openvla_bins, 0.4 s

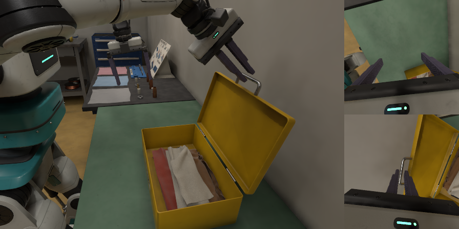R 202 -113 546, 71 53 47, -67 71 20, 17. L -165 -153 866, 15 86 49, 98 -18 1, 128. Base. Camera 511, 3 -89 -46

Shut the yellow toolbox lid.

139 137 136 128 128 128 26 128 128 128 128 128 128 255 128 128 128
